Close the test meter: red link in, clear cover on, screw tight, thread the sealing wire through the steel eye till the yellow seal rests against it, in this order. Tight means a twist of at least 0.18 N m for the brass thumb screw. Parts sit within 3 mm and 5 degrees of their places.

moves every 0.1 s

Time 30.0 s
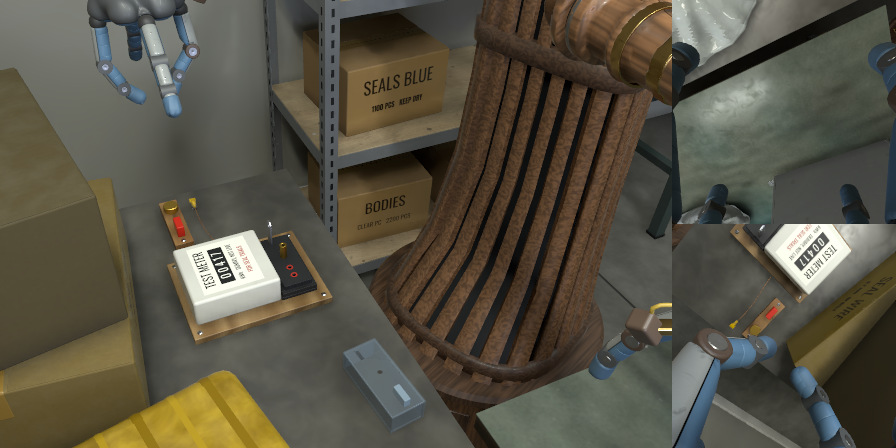C539 R435623479507599485409500459027t500476679i646500658m500523679r354500658e528578518 L587631339500600500429500571195t500610679i610500679m500390679r390500679e560556440

R500510501e498508498 Le498506497
R500512502e497511498 Le498508497
R500514502e497513498 Le497509497
R500515502e498515498 Le497510496
R500517502e498516498 L500498501e497511496
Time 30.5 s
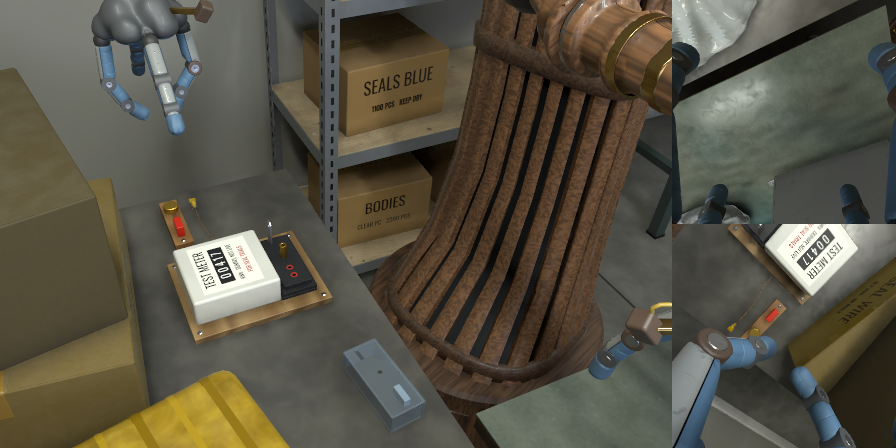C539 R435630479507599485409500459027t500476679i646500658m500523679r354500658e528585518 L587631339500600500429500571195t500610679i610500679m500390679r390500679e558561439

R500518501e498517498 Le496511496
R500519501e498518498 Le496512496
R500520501e498519498 Le496512496
R501521502e498520499 Le496512496
R501521502e498520499 L500498502e496512496
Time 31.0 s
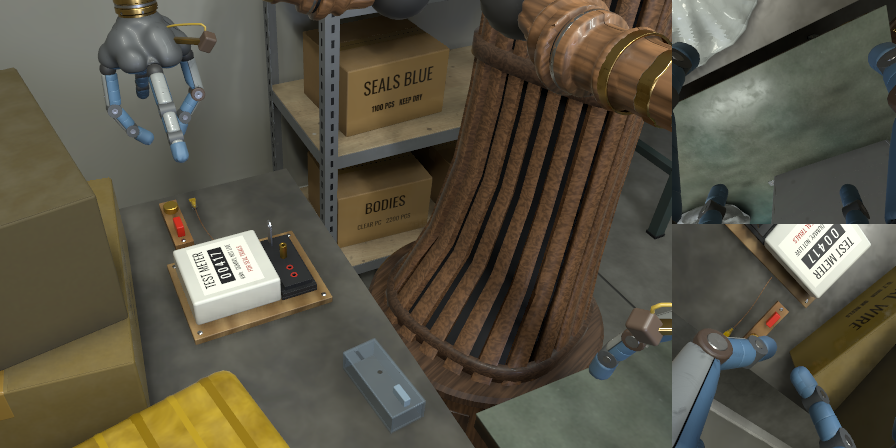C539 R435640479507599485409500459027t500476679i646500658m500523679r354500658e528596518 L587631338500600500429500571195t500610679i610500679m500390679r390500679e556568438

R500521502e498519499 Le497512495
R500521501e498519499 Le497512495
R500521501e498519499 Le497512495
R500520501e498519498 Le497512495
R500519501e498519498 L500499501e497512495
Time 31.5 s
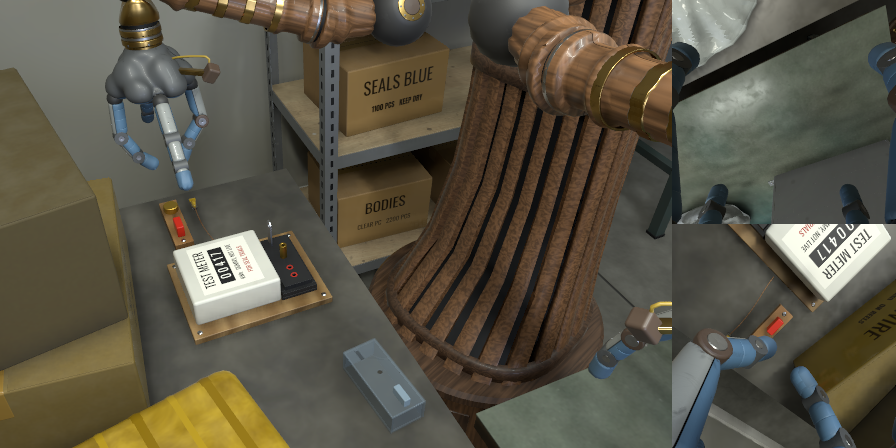C539 R435653479507599485409500459027t500476679i646500658m500523679r354500658e528608518 L587631339500600500429500571195t500610679i610500679m500390679r390500679e554575436

R500518501e498519498 Le497512495
R500516502e498518497 Le497511495
R500514502e498515497 Le498509495
R501513501e498512498 Le499507496
R501512501e498510499 Le499506496
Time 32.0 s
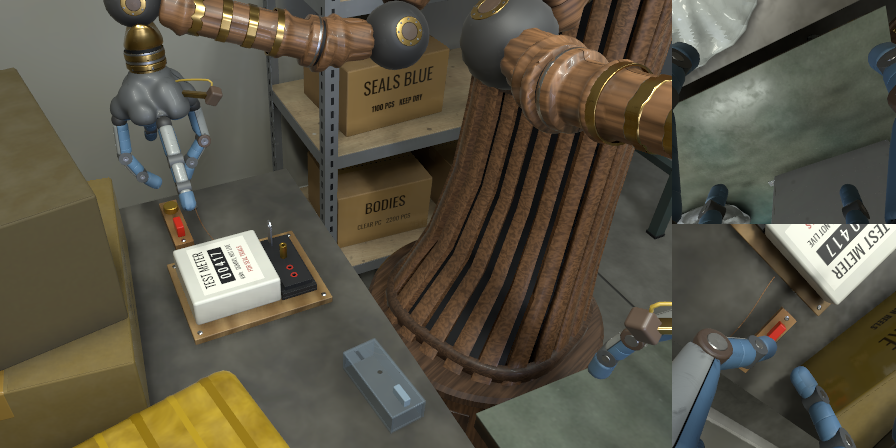C539 R435662479507599485409500459027t500476679i646500658m500523679r354500658e528617517 L587631339500600500429500571195t500610679i610500679m500390679r390500679e552581435

R501510502e498509499 Le499505497
R500507502e497506499 L500500502
R500504501e497503499
R500502501e498501498
hold
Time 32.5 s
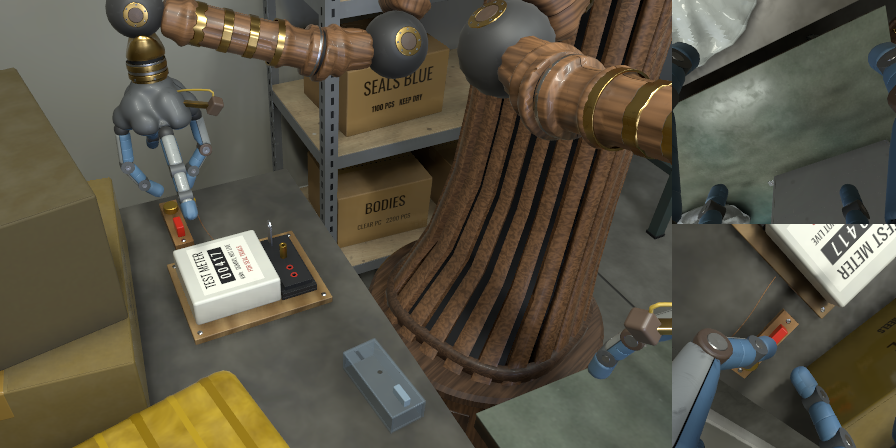C539 R435666479507599485409500459027t500476679i646500658m500523679r354500658e528621517 L587631339500600500429500571195t500610679i610500679m500390679r390500679e551583434

hold
hold
R500507502
R500515502
R500526501499500500500
R500534501499499500500 L500499501
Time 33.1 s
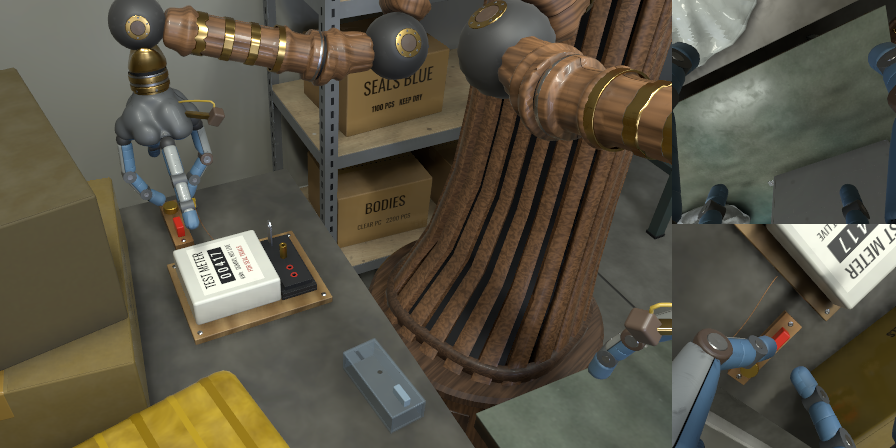C539 R435672480507599484409500459027t500476679i646500658m500523679r354500658e528623519 L587631339500600500429500571195t500610679i610500679m500390679r390500679e551583434

R500534502
R499528502
R500519501
R500511501
R501505501
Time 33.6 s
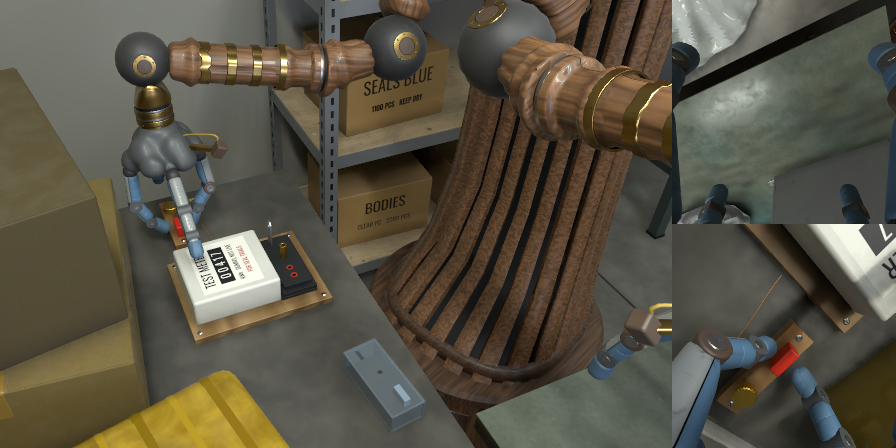C539 R435686480507598484409500458027t500476679i646500658m500523679r354500658e528625523 L587631339500600500429500571195t500610679i610500679m500390679r390500679e551583434

hold
hold
Rt500503500m500497500
Rt500505500m500495500
Rt500505500m500495500
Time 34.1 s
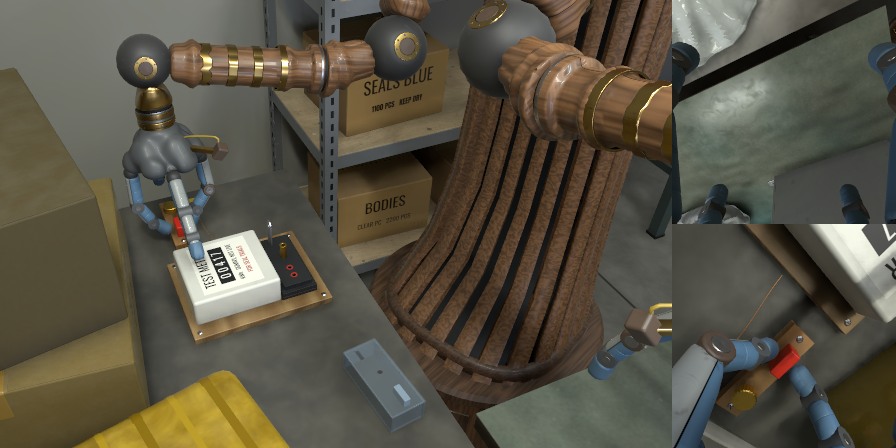C539 R435686480507598484409500458021t500480679i646500658m500520679r354500658e529625524 L587631339500600500429500571195t500610679i610500679m500390679r390500679e551583434

Rt500505500m500494500
Rt500505500m500494500
Rt500505500m500494500
Rt500505500m500494500
Rt500503498m500496497
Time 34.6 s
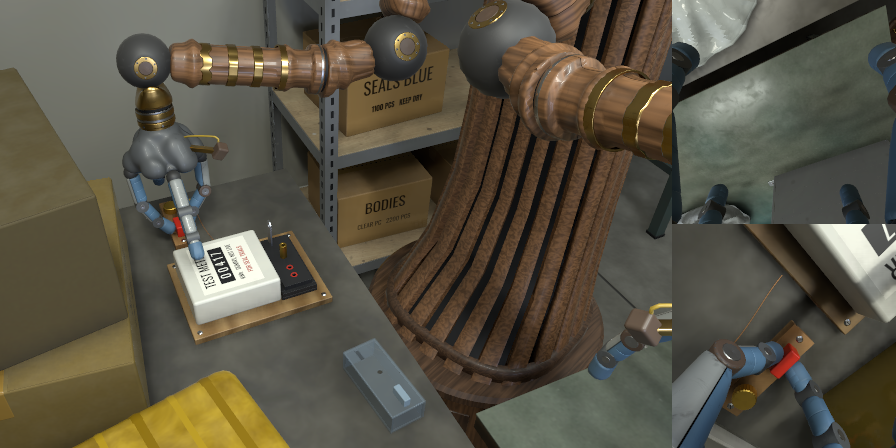C539 R435686480507598484409500458010t500486680i646500658m500515681r354500658e529625524 L587631339500600500429500571195t500610679i610500679m500390679r390500679e551583434

Rt500507495i496500504m500489493r504500504
Rt500511493i492500506m500483489r507500506
Rt500512493m500482489r507500506
Ri492500506r508500506
Ri492500506r508500506
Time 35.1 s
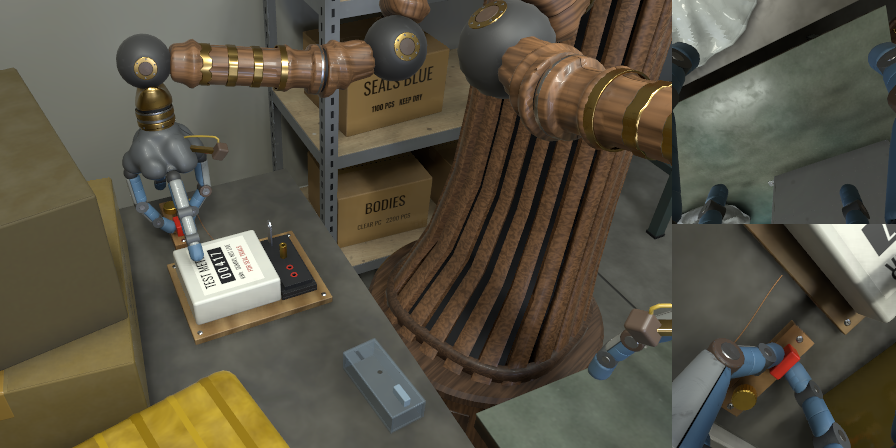C539 R435686480507598484409500458008t500486678i637500665m500514679r363500665e529625524 L587631339500600500429500571195t500610679i610500679m500390679r390500679e551583434

Ri492500505r508500506
Ri492500505r508500505
R500498501i492500505r508500505
R500494502i492500505r508500505
R500488501i492500505r508500504e499495493
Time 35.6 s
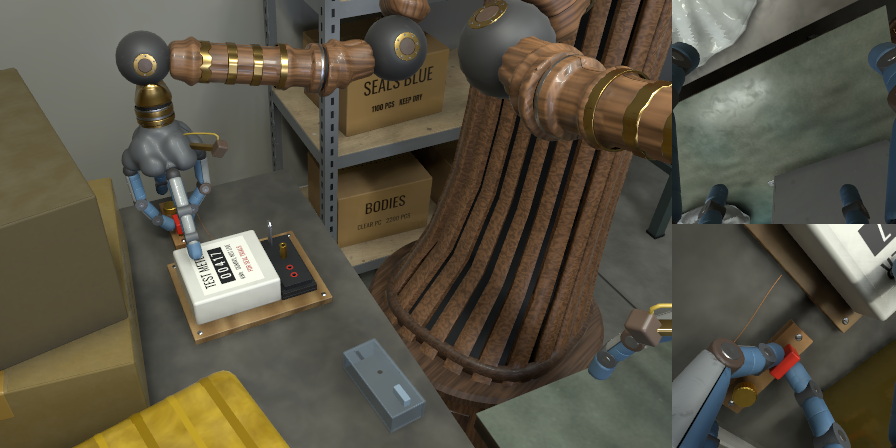C539 R435684480507598484409500458008t500486678i625500672m500514679r375500673e529625524 L587631339500600500429500571195t500610679i610500679m500390679r390500679e552583434

R502480500i491500505r506500503e500494490
R506473498i492500504r504500502e501494491
R514471494r504500502e506496492
R522471488e512496493
R530472484e517498494
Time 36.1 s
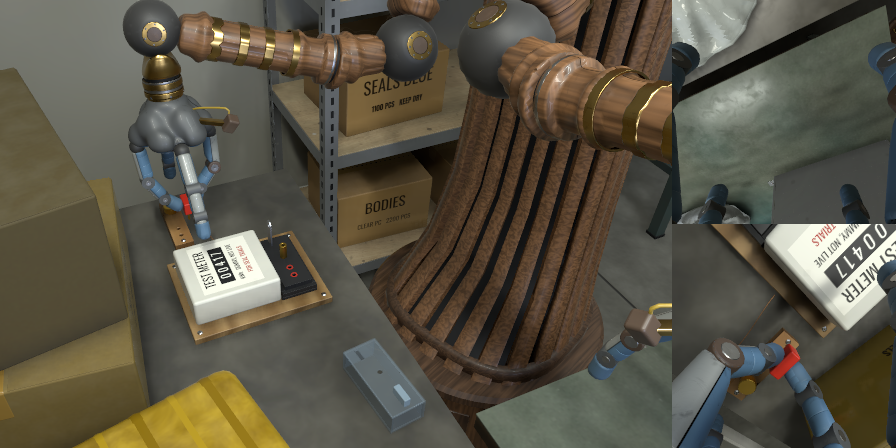C539 R442670476507598484409499459008t500486678i617500677m500514679r382500676e533624520 L587631339500600500429500571195t500610679i610500679m500390679r390500679e552583434

R536474481500500500500e521498495
R541483479i499500500r502500501e524500498
R543491477e526501501
R544499477499500499500e526502503
R543505477
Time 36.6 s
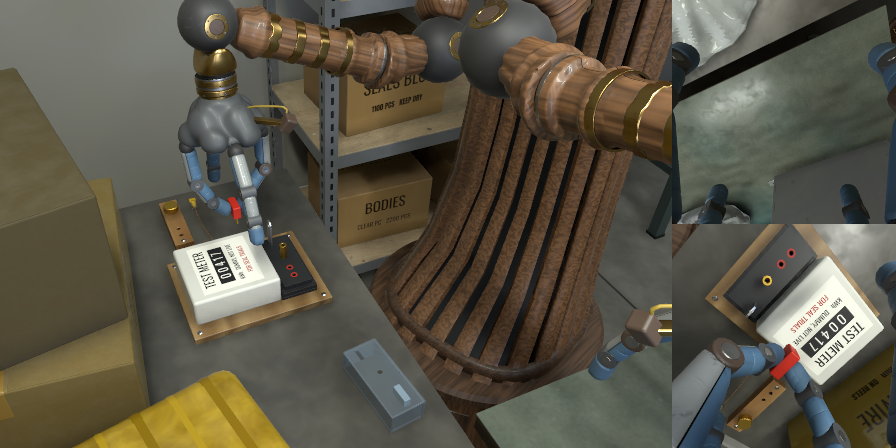C539 R465664463506598483409499459008t500486678i615500677m500514679r384500677e548625522 L587631338500600500429500571195t500610679i610500679m500390679r390500679e552583434

R542512478500500500500
R539518479
R534522482
R528523486
R519517491e510501505
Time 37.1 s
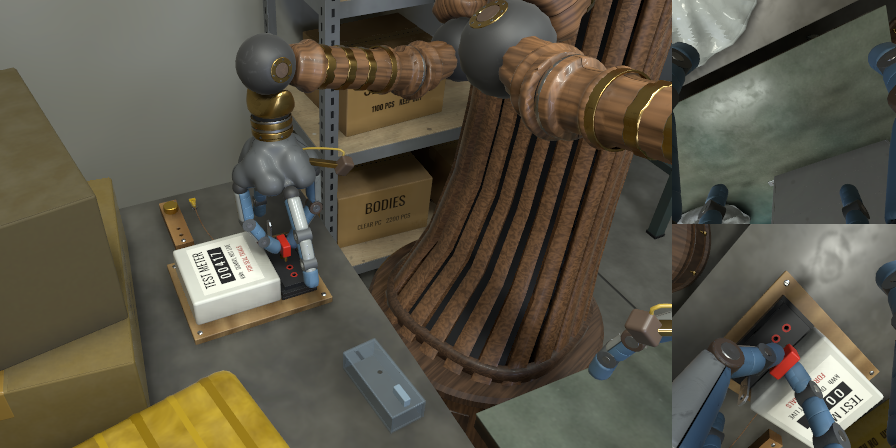C539 R484675453506599484409498459008t500486678i616500677m500514679r384500677e558628529 L587631338500600500429500571195t500610679i610500679m500390679r390500679e551583434

R511510496
R505504499
R502501501499500500500
R500499501
hold
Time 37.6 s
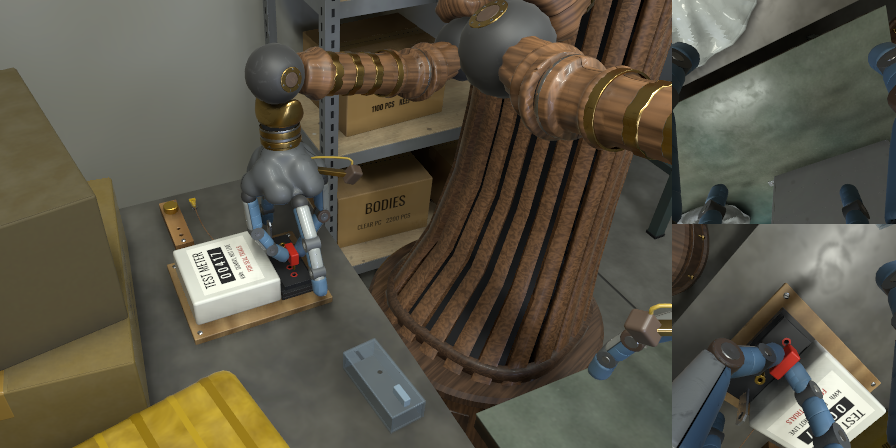C539 R486677452506598483409498459008t500486678i616500677m500514679r384500677e560629530 L587631339500600500429500571195t500610679i610500679m500390679r390500679e551583434

hold
hold
R500502501
R500504500501501499500
R500505501
R500504501
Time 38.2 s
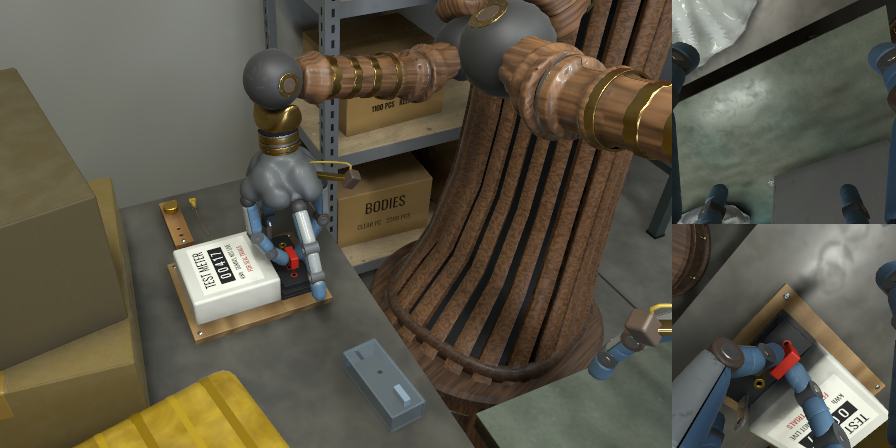C539 R486679452506598484408499460008t500486678i616500677m500514679r384500677e560628530 L587631338500600500429500571195t500610679i610500679m500390679r390500679e551583434

R500504501
R500503501
hold
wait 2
Rt500506497m500491495
Rt500499500m500499500
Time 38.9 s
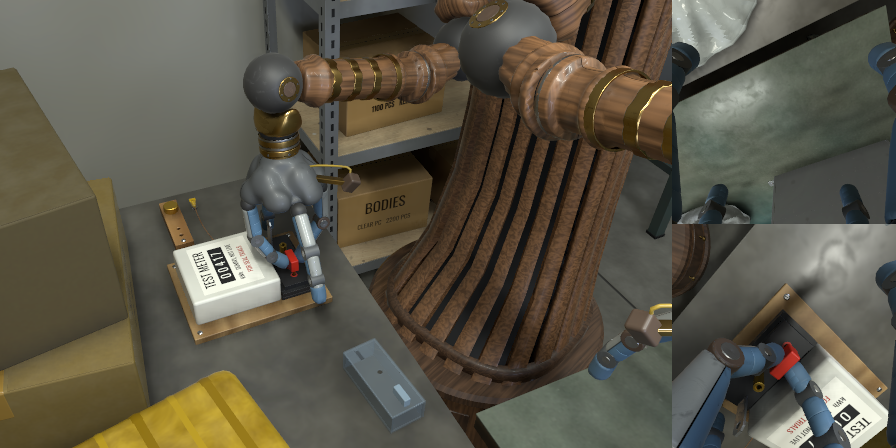C539 R485680451506598484408499460008t500486678i616500677m500514679r384500677e559628530 L587631338500600500429500571195t500610679i610500679m500390679r390500679e551583434

Rm500501500
Rt500499500m500502500
Rt500498499m500502499
Rt500497499m500503499
Rt500494500i513500494m500506500r488500493
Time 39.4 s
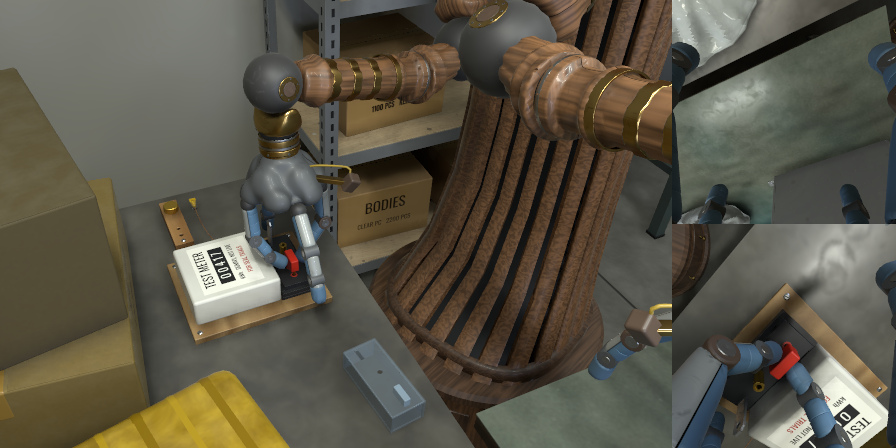C539 R485680451506598484408499460014t500483678i616500677m500516678r384500677e559628530 L587631338500600500429500571195t500610679i610500679m500390679r390500679e551583434

Ri517500491r483500490
Ri517500490m500505501r481500489
Ri516500489m500505501r482500487
R500498501i514500490m500505502r487500490
R500494501i510500492m500506502r491500493
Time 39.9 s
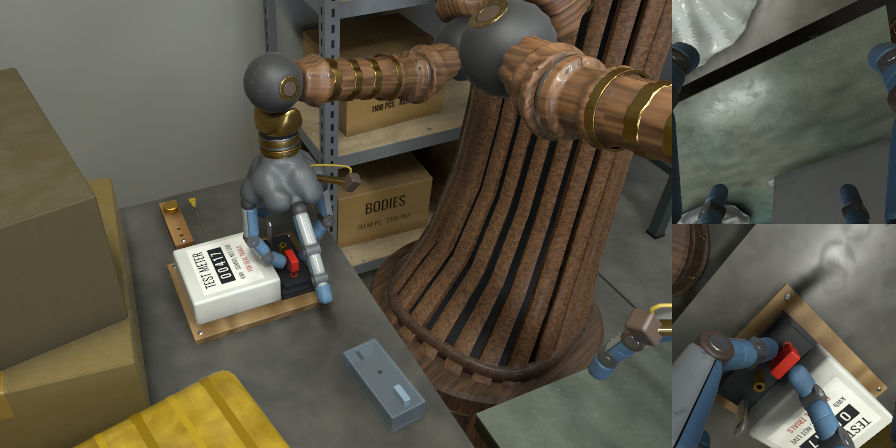C539 R486680451506598484408499460022t500478679i640500662m500520677r359500662e559628530 L587631339500600500429500571195t500610679i610500679m500390679r390500679e551583434

R500492501502500501500i505500495m500506502r495500496
R501493500505500502500m500502501
R501493499507500503500i505500496m500499500
R501493499509500503500i505500496m500497499
R501494499508500503500
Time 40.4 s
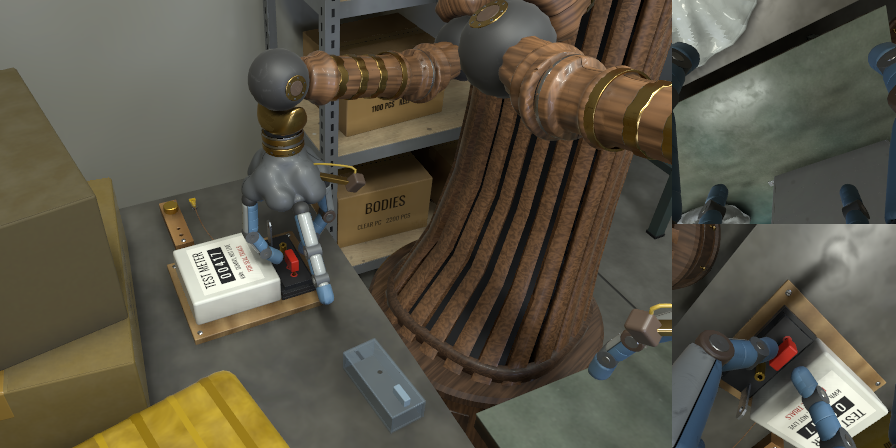C539 R486676451503600494408500460026t500478679i643500660m500523679r355500658e559626526 L587631338500600500429500571195t500610679i610500679m500390679r390500679e551583434

R500495500506500503500
R500497501504500501500m500499500
hold
hold
hold
Rt500505500m500495500
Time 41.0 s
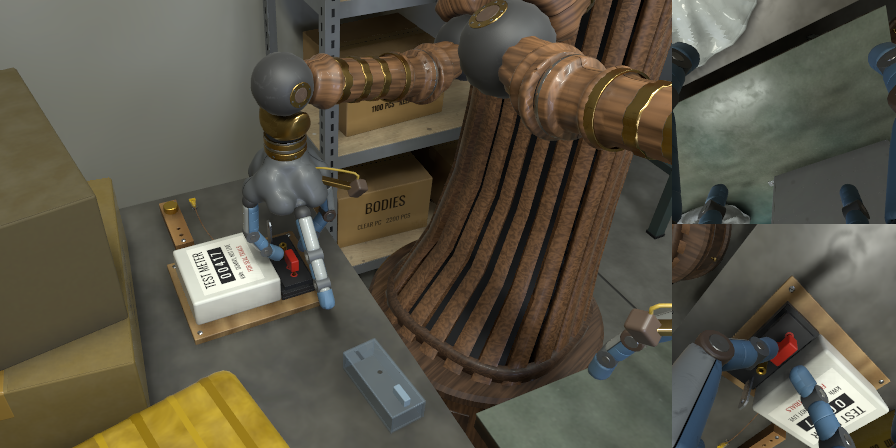C539 R485675451500600500408501460024t500478679i646500658m500522679r354500658e559624523 L587631339500600500429500571195t500610679i610500679m500390679r390500679e551583434

hold
Rt500505500m500495500
Rt500505500m500495500
Rt500505500m500495500
Rt500505500m500495500
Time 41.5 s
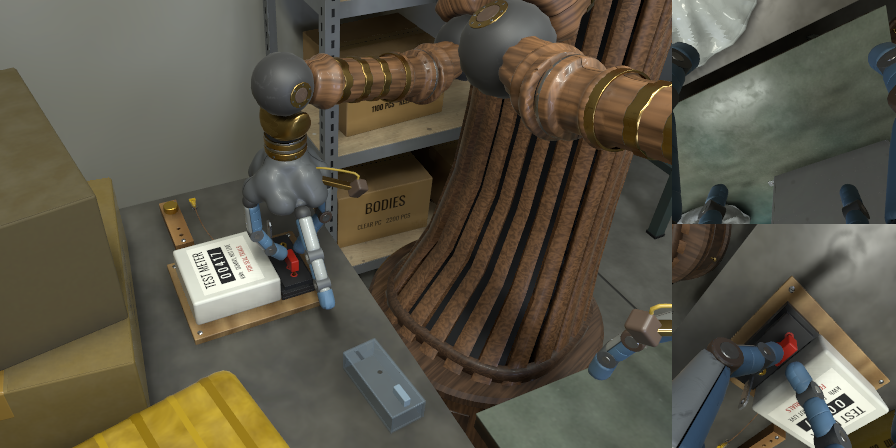C539 R485675451500600500408500460009t500486679i646500658m500515679r354500658e559624523 L587631338500600500429500571195t500610679i610500679m500390679r390500679e551583434

Rt500505500m500494500
Rt500505500m500494500
Rt500505500m500494500
Rt500509495i499500501m500486492r502500502
R501501501t500522486i496500504m500468477r506500505
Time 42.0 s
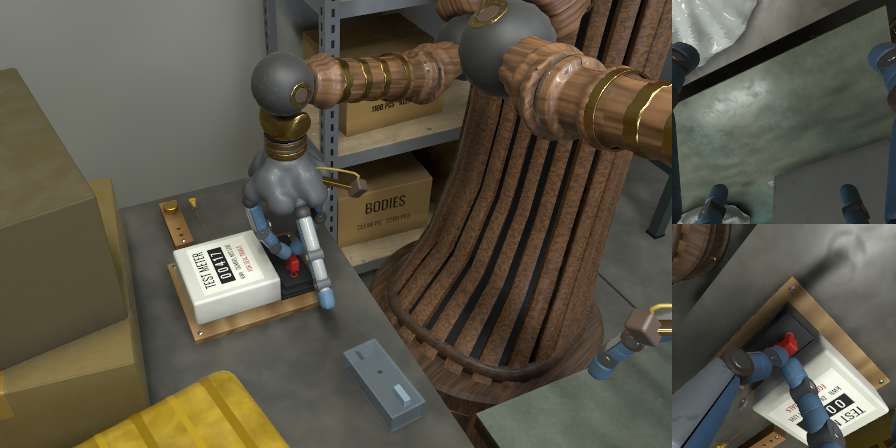C539 R485675451500600500408500460000t500493679i646500658m500508680r355500658e559624523 L587631338500600500429500571195t500610679i610500679m500390679r390500679e551583434

R501505501t500516490i492500507m500477484r508500506
R500509502t500510494i491500507m500485490r508500506
R500510502t500503498i492500506m500494497r508500506
R500511502t500508495i492500506m500487492r508500505
R500512502t500522485i493500505m500468476r508500505
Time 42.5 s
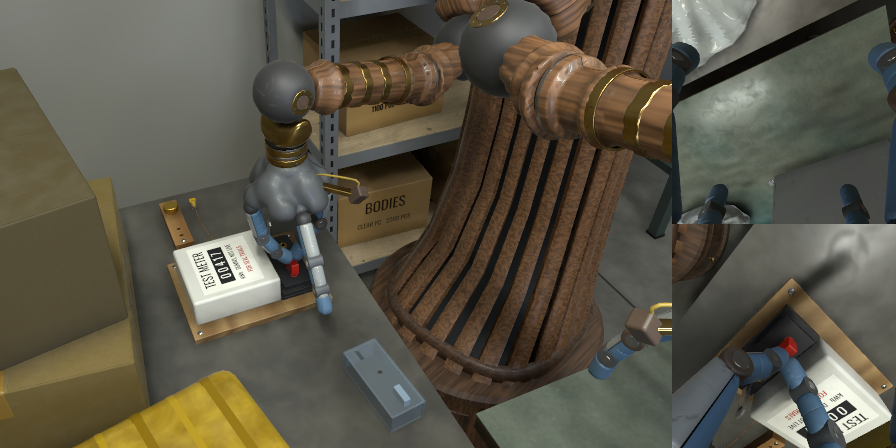C539 R486678451500600500408500460000t500493678i634500667m500507679r367500667e558625524 L587631339500600500429500571195t500610679i610500679m500390679r390500679e551583434

R500515503t500534473m500454457r508500505
R500516503t500535471m499452453r508500505
R501515502i497500502r508500505
Ri496500502r508500504
Rm500452454r506500503
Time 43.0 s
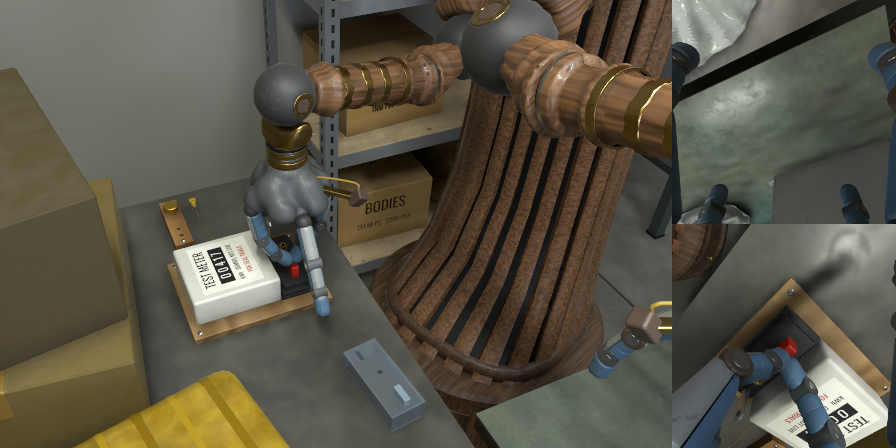C539 R485679451500600499408499460000t500494678i627500672m500507678r379500675e558625524 L587631339500600500429500571195t500610679i610500679m500390679r390500679e551583434

Ri497500502r505500502
Ri495500502
R500512503
R501507503i497500501r501500501e502499498
R501504502i495500502e498501501
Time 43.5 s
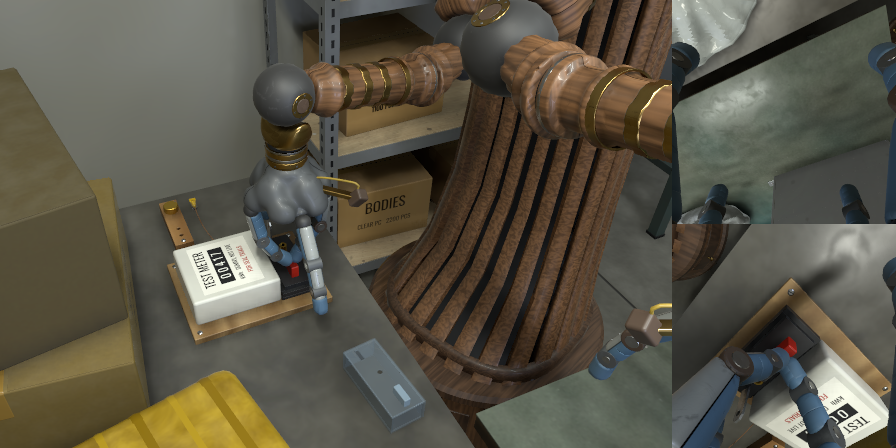C539 R485679451500600500408500460000t500494678i621500675m500507678r384500677e559625524 L587631339500600500429500571195t500610679i610500679m500390679r390500679e552583434

R501503502i495500502e490506507
R501503502500500500500e485508511
Re484508511
Re484507510
Re484506509
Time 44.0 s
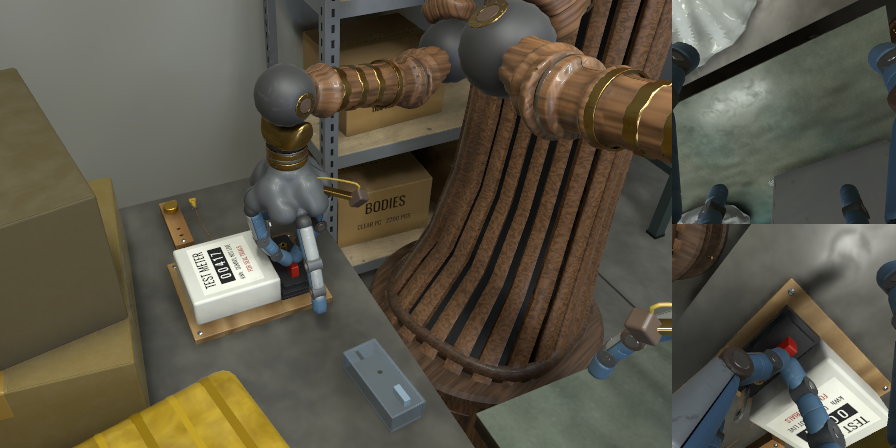C539 R485679451499600500408500460000t500494678i616500677m500507678r384500677e552629529 L587631339500600500429500571195t500610679i610500679m500390679r390500679e551583434

R500503502e484505509
Re485504508
Re485504507
Re486504507
Re486503506
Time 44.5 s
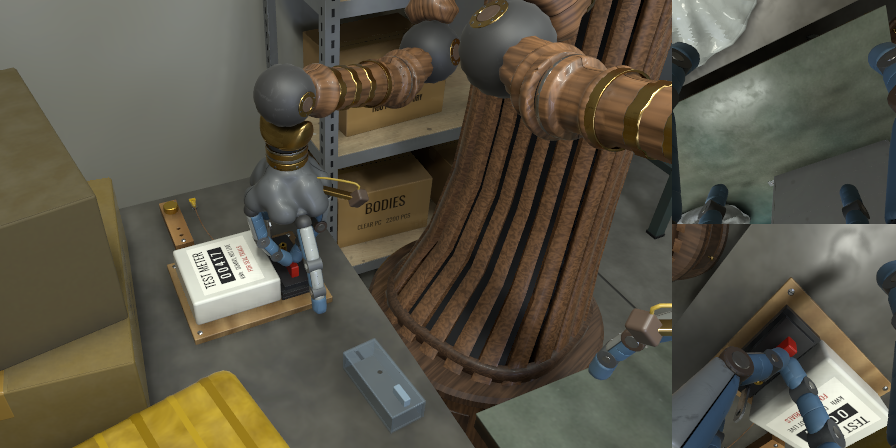C539 R485679451500600500408500460000t500494678i616500677m500507678r384500677e544632534 L587631339500600500429500571195t500610679i610500679m500390679r390500679e551583434

Re487503506
Re487502506
Re488502505
R501495501t500529477i504500498m500459463r496500498
R502483500t500509491i517500491m500483485r484500491
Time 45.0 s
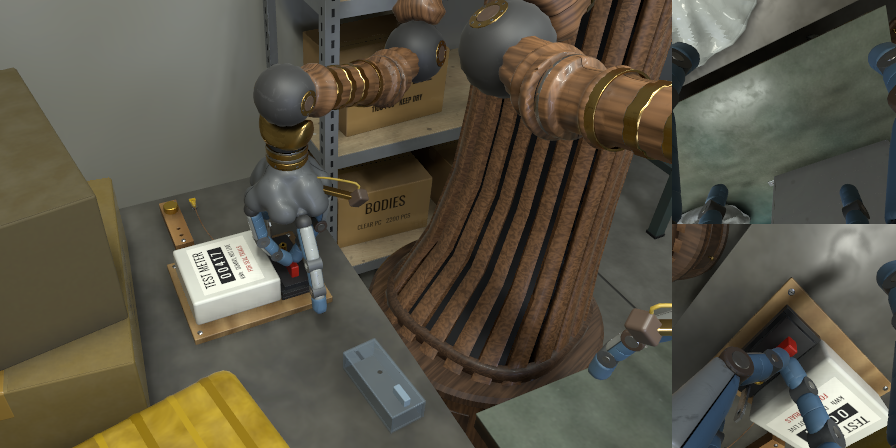C539 R486679451500600500408500460000t500494678i617500676m500507678r384500677e539634537 L587631339500600500429500571195t500610679i610500679m500390679r390500679e552583434

R506475492500499500500t500488500i521500487m500509498r473500483
R511478485t500484501i521500486m500516501r477500484
R517481475500499500500i516500488r486500489
R522482466500498500500t500492502r495500495
R525486461500498500500
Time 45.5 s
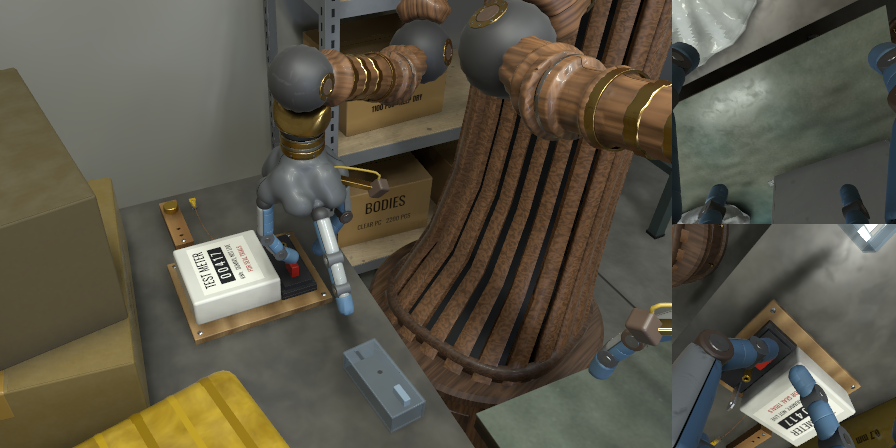C539 R493667440500600500409500458024t500478678i644500659m500521678r360500663e541628527 L587631339500600500429500571195t500610679i610500679m500390679r390500679e551583434

R526492459500498500500r495500496
R527497458499498500500
R527498458499497500500
R527499459r496500496
R527501459499498500500
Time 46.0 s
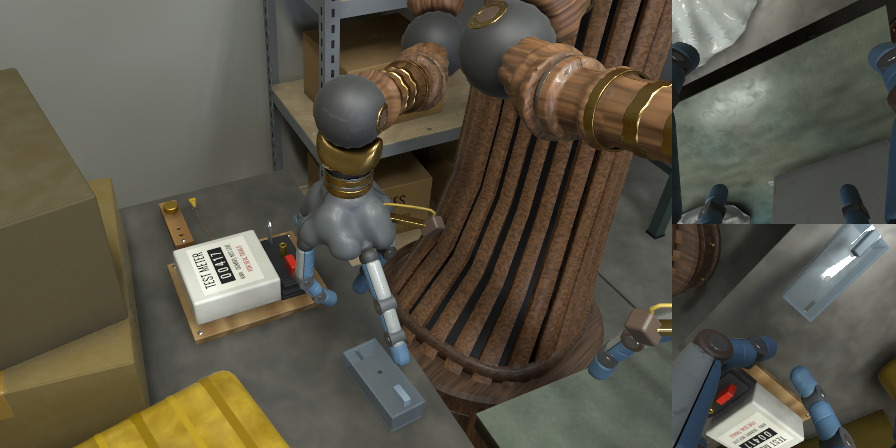C539 R508666416500600501411500454026t500477679i645500658m500522679r356500660e544618511 L587631338500600500429500571195t500610679i610500679m500390679r390500679e551583434

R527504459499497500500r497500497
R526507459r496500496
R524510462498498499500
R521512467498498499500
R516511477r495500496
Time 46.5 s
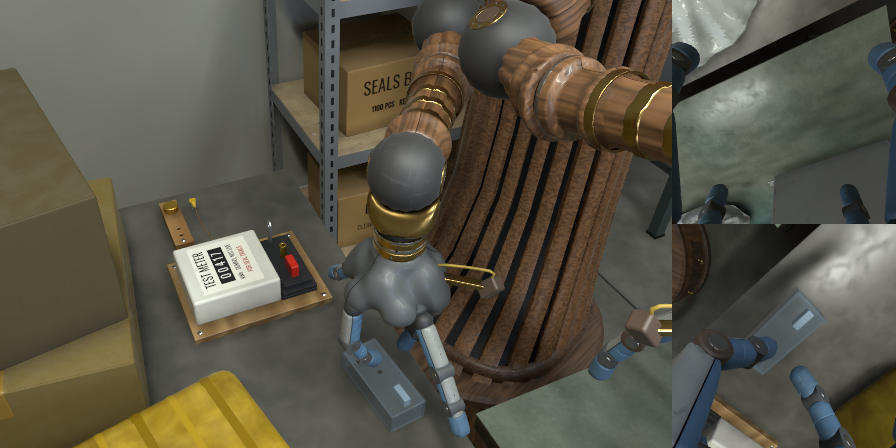C539 R521671394500600502413501451026t500477679i645500658m500522679r357500660e545602496 L587631338500600500429500571195t500610679i610500679m500390679r390500679e551583434

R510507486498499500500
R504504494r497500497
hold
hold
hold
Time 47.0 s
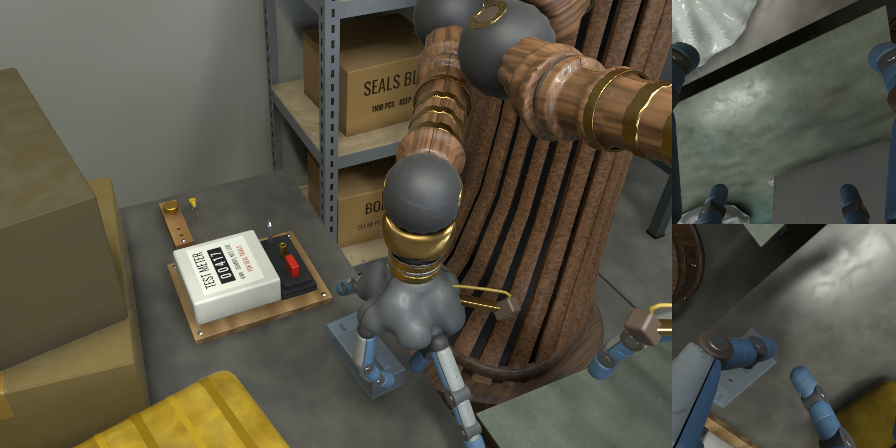C539 R524673390500600500413500450026t500477679i645500658m500522679r354500657e545598493 L587631339500600500429500571195t500610679i610500679m500390679r390500679e551583434

R498500508
R495501515
R490502525
R488504532
R489506528
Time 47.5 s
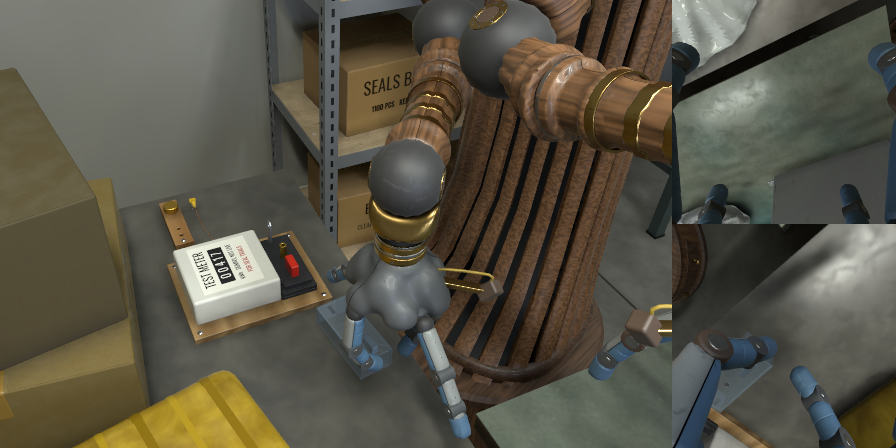C539 R520674399500600500414500450026t500477679i645500658m500522679r354500657e546609502 L587631338500600500429500571195t500610679i610500679m500390679r390500679e551583434

R493508519
R497514510
R499519504
R500516501
R500510501
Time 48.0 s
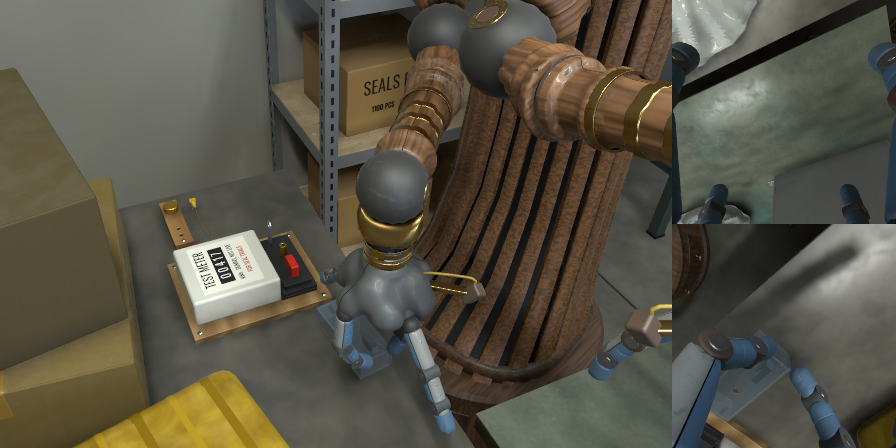C539 R518682404500600500414500450026t500477679i645500658m500522679r354500657e545612505 L587631338500600500429500571195t500610679i610500679m500390679r390500679e551583434

R500504502
hold
hold
Rt500503500m500497500
Rt500505500m500495500
